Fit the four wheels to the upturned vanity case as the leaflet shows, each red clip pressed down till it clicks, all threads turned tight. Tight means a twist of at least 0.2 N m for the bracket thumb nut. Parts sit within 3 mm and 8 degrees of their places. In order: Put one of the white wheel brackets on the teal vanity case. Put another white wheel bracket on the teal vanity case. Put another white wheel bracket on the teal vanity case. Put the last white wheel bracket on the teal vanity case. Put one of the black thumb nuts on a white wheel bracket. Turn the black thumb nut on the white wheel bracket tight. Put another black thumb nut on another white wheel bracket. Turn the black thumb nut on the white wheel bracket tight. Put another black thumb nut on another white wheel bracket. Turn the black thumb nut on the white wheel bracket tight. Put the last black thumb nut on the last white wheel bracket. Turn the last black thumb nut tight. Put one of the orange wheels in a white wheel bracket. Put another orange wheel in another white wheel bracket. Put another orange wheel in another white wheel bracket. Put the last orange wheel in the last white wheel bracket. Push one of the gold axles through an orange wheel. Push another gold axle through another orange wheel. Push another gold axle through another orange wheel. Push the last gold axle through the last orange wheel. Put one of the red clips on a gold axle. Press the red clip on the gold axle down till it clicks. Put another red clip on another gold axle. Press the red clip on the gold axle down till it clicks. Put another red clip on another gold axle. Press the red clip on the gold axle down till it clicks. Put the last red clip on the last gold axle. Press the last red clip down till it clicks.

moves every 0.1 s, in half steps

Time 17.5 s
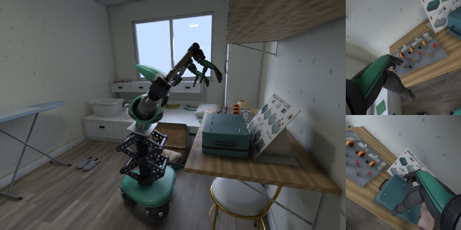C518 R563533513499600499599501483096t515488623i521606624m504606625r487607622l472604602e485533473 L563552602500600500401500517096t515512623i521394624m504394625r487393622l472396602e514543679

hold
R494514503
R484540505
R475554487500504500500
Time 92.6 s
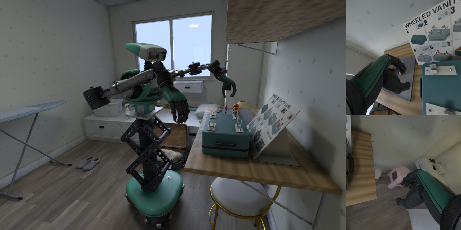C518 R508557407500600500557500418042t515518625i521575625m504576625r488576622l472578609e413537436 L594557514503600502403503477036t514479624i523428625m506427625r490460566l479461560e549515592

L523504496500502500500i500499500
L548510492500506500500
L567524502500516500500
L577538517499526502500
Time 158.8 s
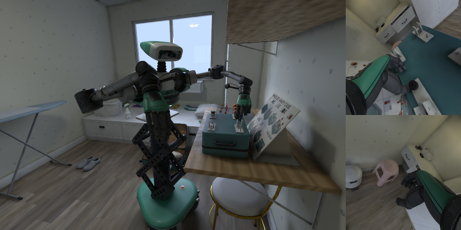C518 R492557372500600500533500406042t515518625i521575625m504576625r488576622l472578609e409538425 L597582470500600500539500592047t510487625i524425626m506425625r490460566l479461559e590522574

L469498490t501494499
L465498506t504494500
L476500523t506497500e498486524
L488500534t507500500e497492535
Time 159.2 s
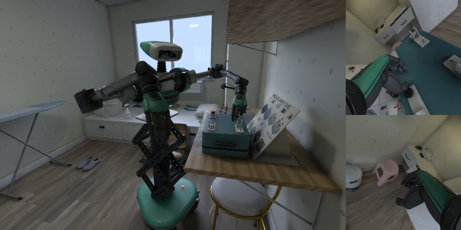C518 R492557372500600500533500406042t515518625i521575625m504576625r488576622l472578609e409538425 L591582472500600500539500592035t511475623i524425626m506425625r490460566l479461559e590521575

L497500530t507504501e499498527
L502502517t505508501
Lt503510501
Lt501509501
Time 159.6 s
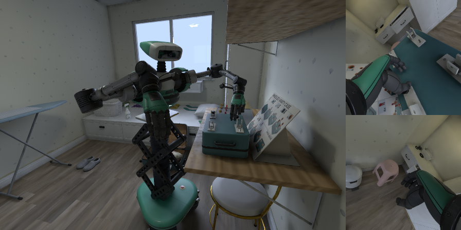C518 R492557372500600500533500406042t515518625i521575625m504576625r488576622l472578609e409538425 L590582475500600500539500592041t519481624i524425626m506425625r490460566l479461559e590520578

Lt499506501
Lt498504501
Lt497503500
L502498501t496501500
Lt495500500
hold
L503498499t494500500
Lt494500499
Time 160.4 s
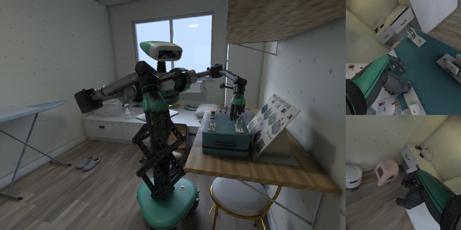C518 R492557372500600500533500406042t515518625i521575625m504576625r488576622l472578609e409538425 L590582475500600500538500592044t518484625i524425626m506425625r490460566l479461559e590520578

L506498501t494499499
L515500510t493499499
L524500515
L529500509
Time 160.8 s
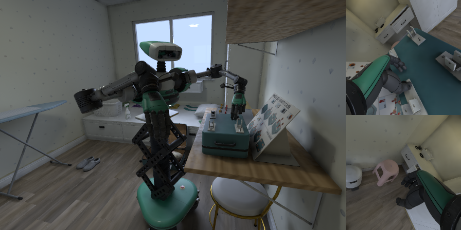C518 R492556372500600500533500406042t515518625i521575625m504576625r488576622l472578609e409538425 L593582477500600500538500592041t519481624i524425626m506425625r490460566l479461559e590521580

L532500499t490502500
L529500489t488500499
L520500479t491496499
L508500473t496494499
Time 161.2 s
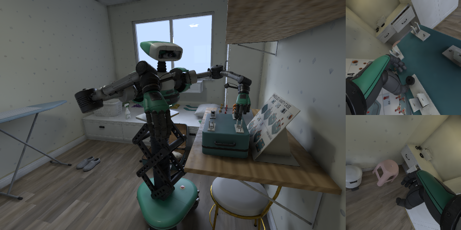C518 R493557372500600500533500406042t515518625i521575625m504576625r488576622l472578609e409538425 L598582474500600500538500592043t508483624i524425626m506425625r490460566l479461559e590522577

L495500472t504498500
L482498474t506499501
L476498482t506500501
L467500498t505500501e498488504
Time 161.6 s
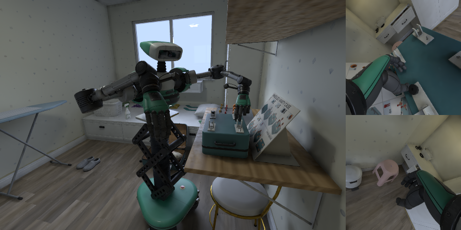C518 R492557372500600500533500406042t515518625i521575625m504576625r488576622l472578609e409538425 L594582469500600500539500592041t511481624i524425626m506425625r490460566l479461559e590522572

L469500515t505501500e497486521
L479500530t506502500
L493502537t506505501
L510502535t505508501
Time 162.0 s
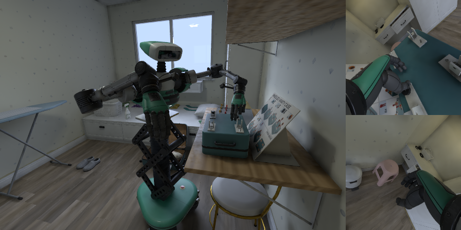C518 R492557372500600500533500406042t515518625i521575625m504576625r488576622l472578609e409538425 L591582473500600500539500592036t517476624i524425626m506425625r490460566l479461559e590520577

L525504530t501509501
L534504525t498509501
L534502521t495507501
L519500511t494504500
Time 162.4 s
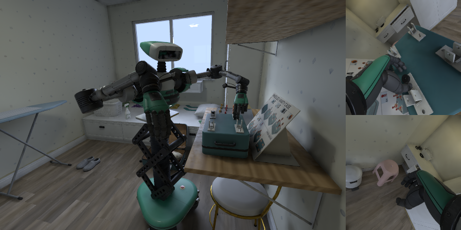C518 R493557372500600500533500406042t515518625i521575625m504576625r488576622l472578609e409538425 L597582479500600500538500592046t518485625i524425626m506425625r490460566l479461559e590522582

Lt497498500
Lt498496500
hold
hold
hold
